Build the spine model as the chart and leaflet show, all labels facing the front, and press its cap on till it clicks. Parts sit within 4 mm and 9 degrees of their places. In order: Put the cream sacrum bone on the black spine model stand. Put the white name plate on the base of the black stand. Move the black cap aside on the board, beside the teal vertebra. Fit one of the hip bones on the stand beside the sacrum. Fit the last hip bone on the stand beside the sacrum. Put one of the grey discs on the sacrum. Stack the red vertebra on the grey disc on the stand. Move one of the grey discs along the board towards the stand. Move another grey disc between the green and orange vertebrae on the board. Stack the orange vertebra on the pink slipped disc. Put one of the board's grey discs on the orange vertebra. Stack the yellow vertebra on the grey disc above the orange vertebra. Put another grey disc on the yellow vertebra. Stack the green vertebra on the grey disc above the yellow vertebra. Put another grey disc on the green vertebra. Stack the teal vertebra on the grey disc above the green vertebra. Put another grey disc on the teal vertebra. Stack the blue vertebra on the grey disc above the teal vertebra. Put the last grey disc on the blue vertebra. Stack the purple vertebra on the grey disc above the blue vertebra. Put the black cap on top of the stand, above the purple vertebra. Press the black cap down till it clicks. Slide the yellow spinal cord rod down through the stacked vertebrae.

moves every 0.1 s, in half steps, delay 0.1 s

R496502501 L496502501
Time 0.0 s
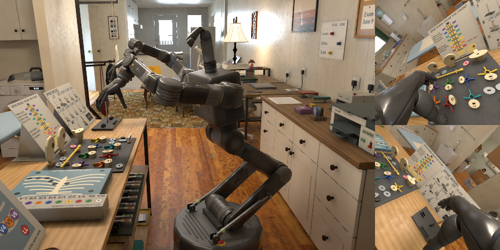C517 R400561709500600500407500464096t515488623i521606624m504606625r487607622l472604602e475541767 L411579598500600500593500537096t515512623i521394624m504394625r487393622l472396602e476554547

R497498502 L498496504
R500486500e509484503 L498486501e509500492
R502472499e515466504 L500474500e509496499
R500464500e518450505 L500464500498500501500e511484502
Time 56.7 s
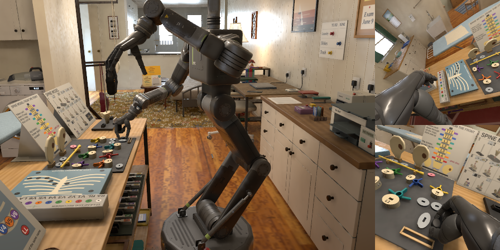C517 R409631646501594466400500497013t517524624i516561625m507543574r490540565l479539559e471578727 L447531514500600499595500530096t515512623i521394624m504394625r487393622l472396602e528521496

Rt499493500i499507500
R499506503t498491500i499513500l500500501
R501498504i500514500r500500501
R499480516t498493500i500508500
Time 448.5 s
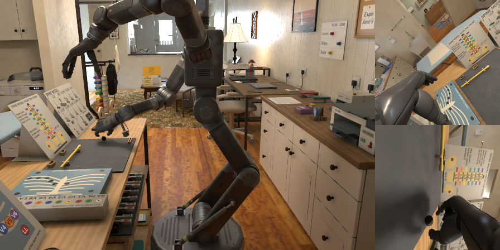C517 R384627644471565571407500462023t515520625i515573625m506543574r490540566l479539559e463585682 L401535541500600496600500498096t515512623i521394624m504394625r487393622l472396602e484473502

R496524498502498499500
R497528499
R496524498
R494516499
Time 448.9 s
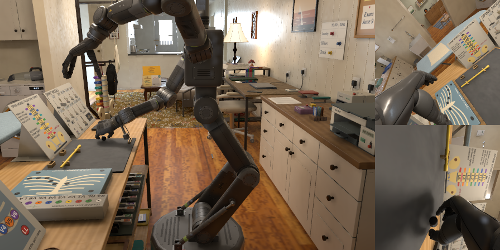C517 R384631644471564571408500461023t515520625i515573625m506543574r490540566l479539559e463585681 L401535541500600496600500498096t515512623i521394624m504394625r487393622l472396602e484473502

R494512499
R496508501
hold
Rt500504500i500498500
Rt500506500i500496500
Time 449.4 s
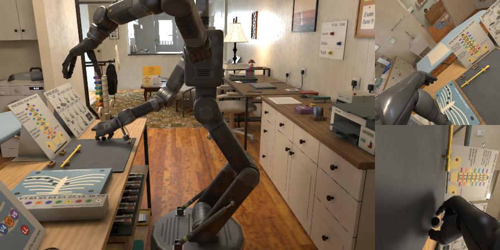C517 R384631644471564571408500461021t515522625i515572625m506543574r490540566l479539559e463585681 L401535541500600496600500498096t515512623i521394624m504394625r487393622l472396602e484473502

Rt500506500
Rt500506500i500496500
Rt500505500i500496500
Rt500505500i500496500
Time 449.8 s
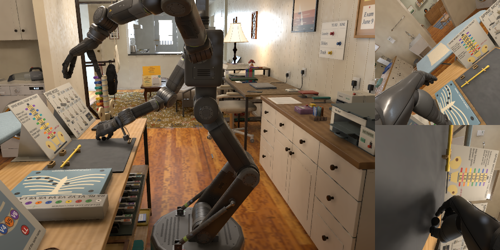C517 R384631644471564571408500461013t516528625i515568625m506543574r490540566l479539559e463585681 L401535541500600496600500498096t515512623i521394624m504394625r487393622l472396602e484473502

Rt500505500i500496500
Rt500505500i500495500
Rt500503499i500497499
Rt500507497i501493498m500500498r500500498l500500499
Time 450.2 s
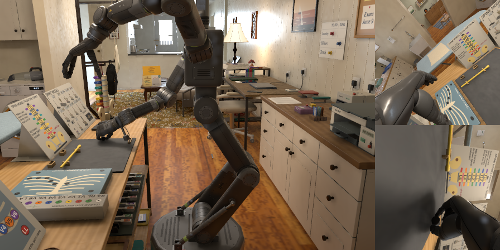C517 R384631644471564571408500461009t515531625i515566625m506543574r490540566l479539559e463585681 L401535541500600496600500498096t515512623i521394624m504394625r487393622l472396602e484473502

Rt501511496i502490497m500500497r500500497l501500497
Ri501490497
Rt501511497i501490497m500500497r500500497
Rm500500497r500500497l501500498
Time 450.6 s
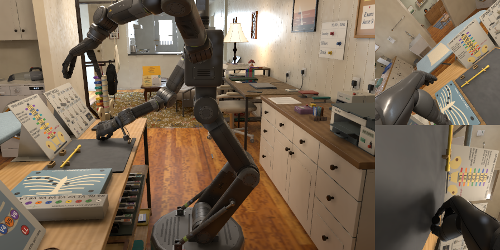C517 R384631644471564571408500461007t516532624i515565625m507543571r490540563l479539557e463585681 L401535541500600496600500498096t515512623i521394624m504394625r487393622l472396602e484473502

Rm500500497l500500498
Rm500500497r500500497l500500498
Rm500500497l500500498
Rm500500497r500501497l500501498
hold
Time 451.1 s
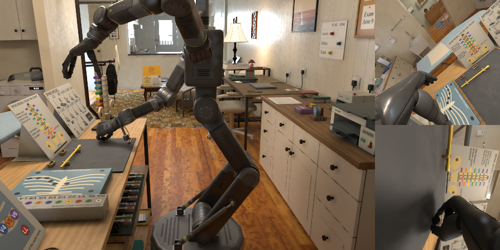C517 R384631644471564571408500461007t516532624i515565625m507543565r490541558l479540553e463585681 L401535541500600496600500498096t515512623i521394624m504394625r487393622l472396602e484473502

Rm500500497r500501498l500501498
hold
hold
Rm500501499r499501499l500501499
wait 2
R494498499499500498500m500501500r500502499
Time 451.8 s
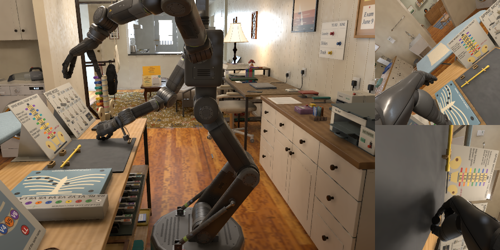C517 R385631644471564571408501461008t516532624i515565625m507544563r490542556l478541551e463585681 L401535541500600496600500498096t515512623i521394624m504394625r487393622l472396602e484473502

R494488499496502498500
R494466502488508496500
R493444507478514493500
R490424517469518490500e503502532
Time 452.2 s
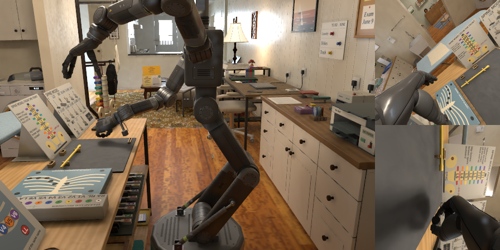C517 R384623644476572566406500466008t516532624i515565625m507545563r490543556l478541551e463585682 L401535541500600496600500498096t515512623i521394624m504394625r487393622l472396602e484473502

R487412531462522487500
R485406545456526489500
R484414557454528490500
R486418564453528491500e494488558
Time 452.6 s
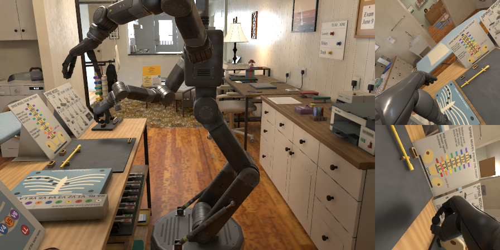C517 R383604652492590543401499484008t516532624i515565625m507545563r490543556l478541551e460583688 L401535541500600496600500498096t515512623i521394624m504394625r487393622l472396602e484473502

R485418566451530495500e487478580
R484416565448530499500e498484567
R487418565447530500500e511496544
R487418565449528504500
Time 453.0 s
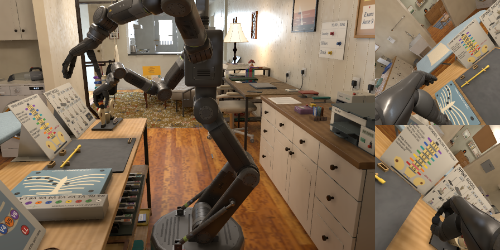C517 R381586664499600506400499506008t516532624i515565625m507545563r490543556l478541551e457579700 L401535541500600496600500498096t515512623i521394624m504394625r487393622l472396602e484473502

R488420567450528505500
R490422566451528510500
R490422566452530511500
R490422566455528512500
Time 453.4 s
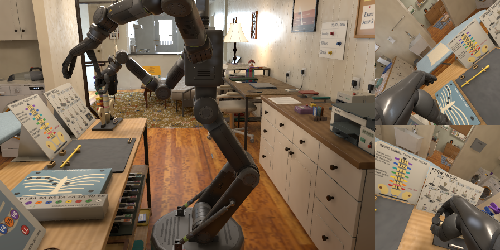C517 R380566678488594467405498530008t516532624i515565625m507545563r490543556l478541551e457578702 L401535541500600496600500498096t515512623i521394624m504394625r487393622l472396602e484473502

R488422564459526514500
R488426564463524516500
R488426567467520516500
R487426580478512510500
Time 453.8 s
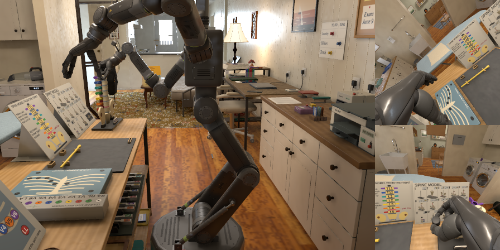C517 R378549691472580448411498545008t516532624i515565625m507545563r490543556l478541551e455576704 L401535541500600496600500498096t515512623i521394624m504394625r487393622l472396602e484473502

R483430595
R480444611
R480466619
R481488613
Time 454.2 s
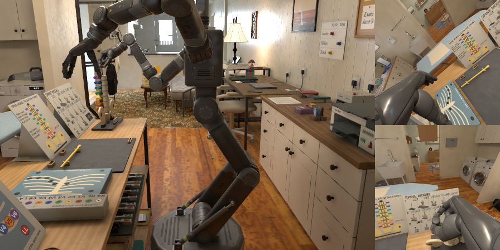C517 R375539711471579447411498546008t516532624i515565625m507545563r490543556l478541551e450566714 L401535541500600496600500498096t515512623i521394624m504394625r487393622l472396602e484473502

R485504601
R485514591500502500500
R485520581
R486528554
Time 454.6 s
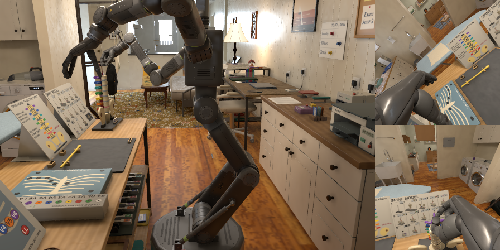C517 R373541731471579447411499546008t516532624i515565625m507545563r490543556l478541551e451561722 L401535541500600496600500498096t515512623i521394624m504394625r487393622l472396602e484473502

R489534527
R493528507
R494516502
hold
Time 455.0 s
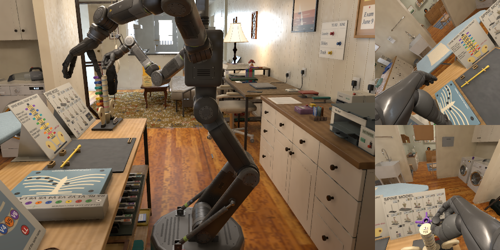C517 R372546734471580447411498546008t516532624i515565625m507545563r490543556l478541551e453563723 L401535541500600496600500498096t515512623i521394624m504394625r487393622l472396602e484473502

hold
hold
R494504495498500501500
R493506483497502502500
R492512464496502505500
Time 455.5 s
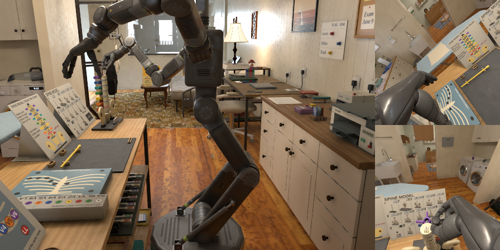C517 R372546732470579446412498547008t516532624i515565625m507545563r490543556l478541551e453564722 L401535541500600496600500498096t515512623i521394624m504394625r487393622l472396602e484473502

R491518455496504505500
R492518467496502505500
R494514487
R494510502
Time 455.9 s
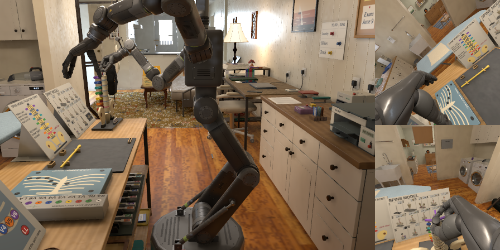C517 R372549725466577446412496548008t516532624i515565625m507545563r490543556l478541551e455569717 L401535541500600496600500498096t515512623i521394624m504394625r487393622l472396602e484473502

hold
hold
hold
hold
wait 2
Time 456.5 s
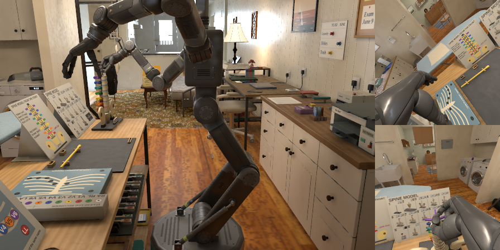C517 R371549725467577445412496548008t516532624i515565625m507545563r490543556l478541551e455569717 L401535541500600496600500498096t515512623i521394624m504394625r487393622l472396602e484473502

R492500503
hold
R495500503
hold
hold
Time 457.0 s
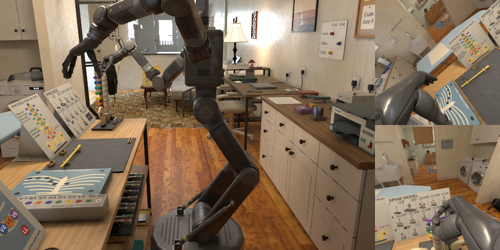C517 R371549725467577445412496548008t516532624i515565625m507545563r490543556l478541551e455569717 L401535541500600496600500498096t515512623i521394624m504394625r487393622l472396602e484473502

R494508502
R494510502
R494512502
R495510503
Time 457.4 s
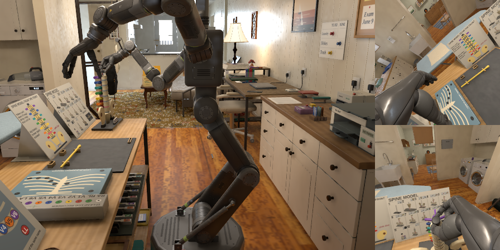C517 R371550725467577445412496548008t516532624i515565625m507545563r490543556l478541551e455570717 L401535541500600496600500498096t515512623i521394624m504394625r487393622l472396602e484473502

R495508503
R494506502
hold
hold
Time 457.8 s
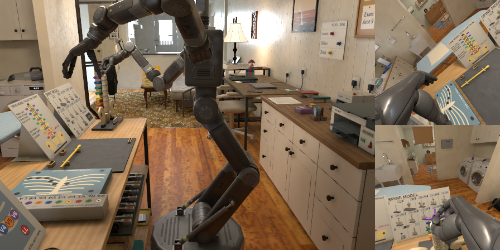C517 R371551725467577445412496548008t516532624i515565625m507545563r490543556l478541551e456570717 L401535541500600496600500498096t515512623i521394624m504394625r487393622l472396602e484473502

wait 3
R495506503
hold
R494508502
hold
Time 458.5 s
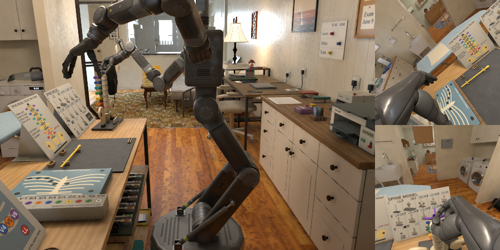C517 R371552726467577445412496548008t516532624i515565625m507545563r490543556l478541551e456570717 L401535541500600496600500498096t515512623i521394624m504394625r487393622l472396602e484473502

R494506502
Rt500510497i502490497
hold
hold
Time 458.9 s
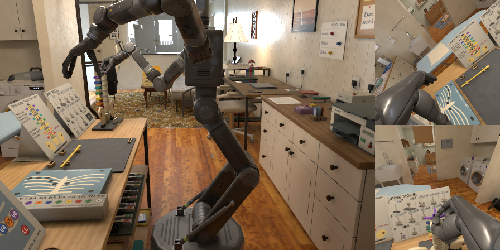C517 R371552726467577445412496548008t515532624i516564625m507545563r490543556l478541551e456571717 L401535541500600496600500498096t515512623i521394624m504394625r487393622l472396602e484473502

hold
R494504502t501518494i502483495m500500501r500500501l500500501
R494506502
Rt501506499i501494499m500499500r500499500l501500500
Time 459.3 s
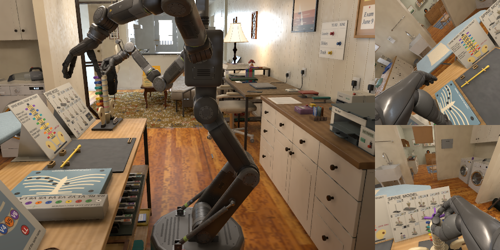C517 R371552725467577445412496548008t515532624i516564625m507545564r490543557l478541552e456571717 L401535541500600496600500498096t515512623i521394624m504394625r487393622l472396602e484473502

Rt500499500i500501500m500500499r500500499l500500499
Rt500498500i500502500
Rt500498500i500502500
Rt500497500i500502500
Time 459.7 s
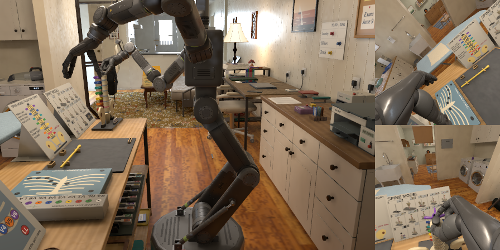C517 R371552725467577445412496548012t515530624i516567625m507545563r490543556l478541551e456571717 L401535541500600496600500498096t515512623i521394624m504394625r487393622l472396602e484473502

Ri500502500
Rt500496500m500500502r500500502l501500501
Rt500496500m500499506r500497503l501499503
Rr500498506
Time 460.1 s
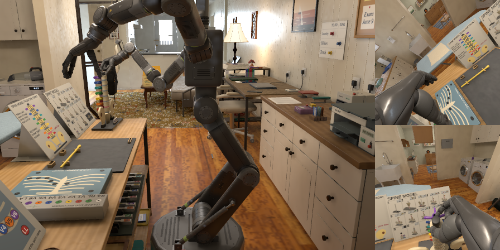C517 R371552725467577445412496548016t515525624i516569625m507544566r490541558l478541552e456571717 L401535541500600496600500498096t515512623i521394624m504394625r487393622l472396602e484473502

Ri499500500m500500506r500499503l501498506
R495498503m499500506r500500503l500499504
R496496505i499501500m499500502r500500502
R496496505m500500502l500500502
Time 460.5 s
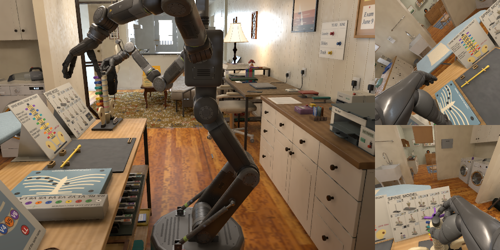C517 R371552726467577445412496548017t515525624i515569625m506544572r490541562l478539557e456571717 L401535541500600496600500498096t515512623i521394624m504394625r487393622l472396602e484473502

Rm500500502r500500502
Rm500500502r500500502
Rt500502500i500498500m500500502r500499503l501500502
Rt500505500i500495500m500500501
hold
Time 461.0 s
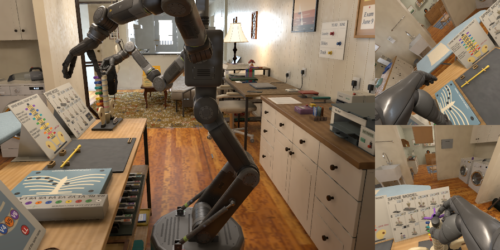C517 R372551726467577445412496548015t515526624i515568625m506544574r490540565l479539559e456570717 L401535541500600496600500498096t515512623i521394624m504394625r487393622l472396602e484473502

Rt500504500i500495500
Rt500504500i500499500
hold
Rt501504499i501493499
Rt502515495i503481494m500500498r500501498l500500498
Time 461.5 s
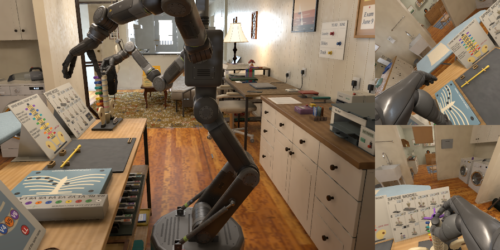C517 R372551726467577445412496548010t515530624i515567626m506544574r490540566l479539560e456570717 L401535541500600496600500498096t515512623i521394624m504394625r487393622l472396602e484473502

Rt503525490i505471489m500500497r500500497
Rt503528488i505469486m500500497l501500497
Rt503529488m500500497r500500497l501500497
Ri505470487m500500497r500500497
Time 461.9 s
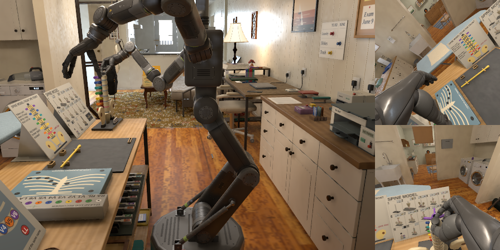C517 R372551726467577445412496548007t514532624i518564625m506544571r490540563l479539557e456570717 L401535541500600496600500498096t515512623i521394624m504394625r487393622l472396602e484473502

Rm500500497r500500497l500500498
Rt506528488m500500497r500500497l500500498
hold
Rm500500497r500501497l500501498
